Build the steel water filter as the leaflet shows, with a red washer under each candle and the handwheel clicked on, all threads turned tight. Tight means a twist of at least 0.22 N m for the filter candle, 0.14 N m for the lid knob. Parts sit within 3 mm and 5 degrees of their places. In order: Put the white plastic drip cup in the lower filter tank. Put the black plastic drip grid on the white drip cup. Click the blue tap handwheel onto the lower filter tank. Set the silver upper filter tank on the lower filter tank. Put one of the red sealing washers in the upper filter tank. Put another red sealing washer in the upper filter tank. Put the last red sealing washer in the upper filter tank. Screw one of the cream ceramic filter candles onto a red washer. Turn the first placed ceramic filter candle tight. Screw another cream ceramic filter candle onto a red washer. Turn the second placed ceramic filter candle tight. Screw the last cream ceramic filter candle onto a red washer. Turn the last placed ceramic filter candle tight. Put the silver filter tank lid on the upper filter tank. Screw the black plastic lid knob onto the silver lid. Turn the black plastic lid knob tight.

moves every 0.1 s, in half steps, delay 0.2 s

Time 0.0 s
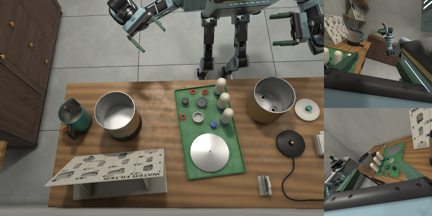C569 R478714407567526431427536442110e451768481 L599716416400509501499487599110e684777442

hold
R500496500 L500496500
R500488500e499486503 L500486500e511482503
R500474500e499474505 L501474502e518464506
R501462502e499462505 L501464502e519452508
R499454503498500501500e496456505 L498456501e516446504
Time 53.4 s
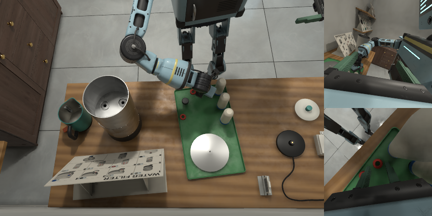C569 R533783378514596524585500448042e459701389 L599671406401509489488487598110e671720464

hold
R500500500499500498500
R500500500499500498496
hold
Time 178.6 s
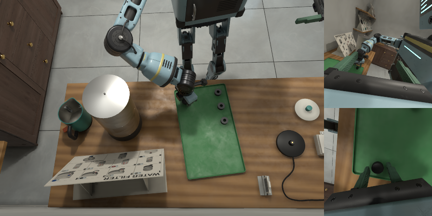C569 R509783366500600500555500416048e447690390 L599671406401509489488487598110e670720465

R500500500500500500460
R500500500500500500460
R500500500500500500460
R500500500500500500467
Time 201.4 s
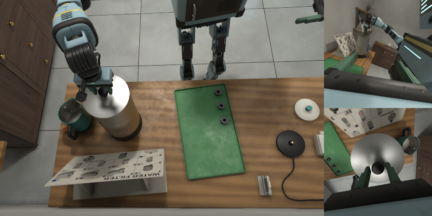C569 R434697342500600500401500490044e416656415 L599671406401509489488487598110e670720465

R499500498500392500500
R502498499500392500500
R500500500500392500500
R500502500500390500500
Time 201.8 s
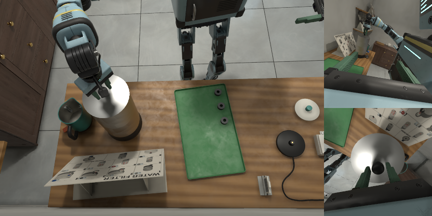C569 R434697342500600500432500427044e416656415 L599671406401509489487487598110e670720465

R500502500503396501500e501498502
R500500500503430501500
R500498500500468500460
R500502500500490500460
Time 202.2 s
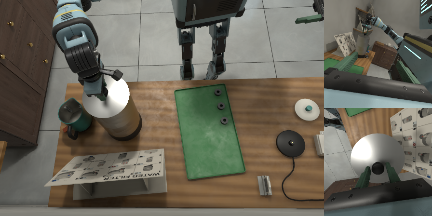C569 R434697342500600499505499400044e416657415 L599671406401509489487487598110e670720465

R500502500500498500463
hold
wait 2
R500506500500518500500
R500510500500540500500
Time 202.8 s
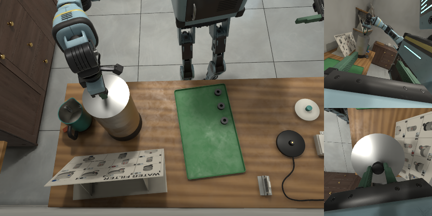C569 R434697342500600499529499404032e416657415 L599671406401509489488487598110e670720465

R500510500500572500500
R500510500500600500500
R500510500500612500500
R500510500498614501500e499494503
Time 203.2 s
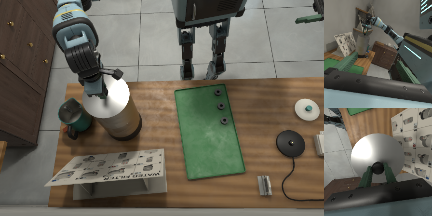C569 R434697342500600499509499400032e416657415 L599671406401509489488487598110e670720465

R498510501498616501500
R498510501498616501500
R500510500498616501500
R500510500498616501500
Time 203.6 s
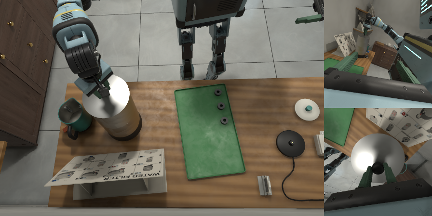C569 R434697342500600500426500433033e417656415 L599671406401509489488487598110e670720465

R500510500498614501500e498500504
R498510501500614500500e499494503
R500510500500616500500
R500510500500616500500
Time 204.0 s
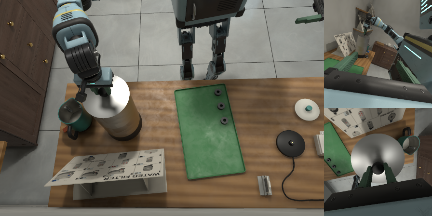C569 R434697342500600500401500511033e417656415 L599671406401509489488487598110e670720465

R501512502500616500500
R501512502500616500500
R501512502500614500500e498498504
R500512500500614500500e499496503
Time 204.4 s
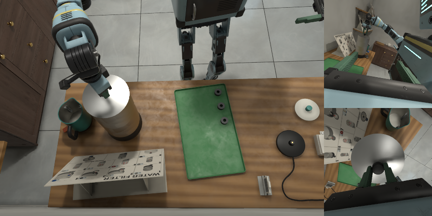C569 R434697342500600500434500575032e417655415 L599671406401509489488487598110e670720465

R500512500500616500500e499496503
R500512500500610500500
R500512500500580500500
R500510500500546500500
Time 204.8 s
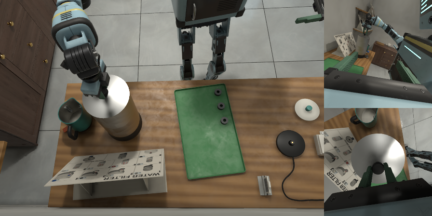C569 R434697342500600500523500597032e417654415 L599671406401509489488487598110e670720465

R500510500500528500500
R500510500500520500500
hold
hold
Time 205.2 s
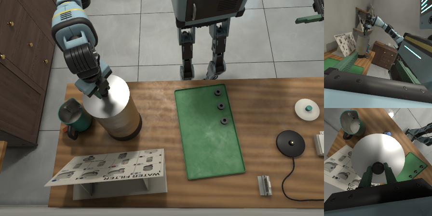C569 R434697342501600500561499580032e417654415 L599671406401509489488487598110e670720465

R500506500
R500502500500502500521
hold
R500500500
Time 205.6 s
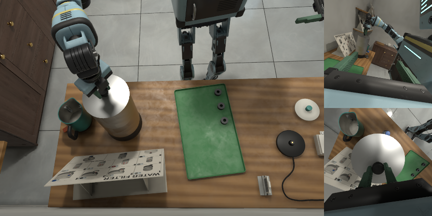C569 R434697342501600501564499577032e417654415 L599671406401509489488487598110e670720465

hold
hold
hold
hold
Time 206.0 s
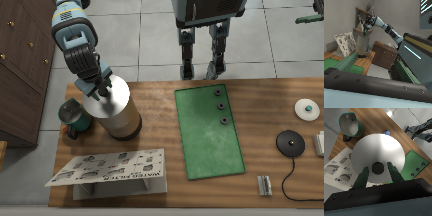C569 R434697342501600500564499577053e417654416 L599671406401509489488487598110e670720465

hold
R500474500
R502448499498500501500
R505440501492500498500
R506450506482500494500
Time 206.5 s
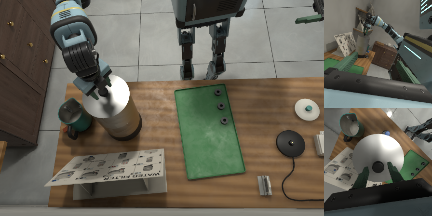C569 R434693342501600500564499577053e417653415 L599671406401509489487487598110e670720465

R506462513470500493500
R502474522461500493500
R489484544458500500500
R474490565456502505500
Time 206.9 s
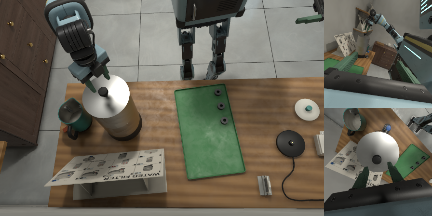C569 R436683344504598483564510576053e413652421 L599671406401509489488487598110e670720465

R463492578456502512500
R460490585459504518500
R472472585466506525500
R486456581475506529500
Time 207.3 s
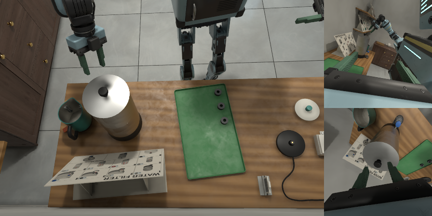C569 R430681358498588452564538567053e401667441 L599671406401509489488487598110e670720465

R499452561486506527500
R505460539496506521500
R505478516500504512500
R502492503
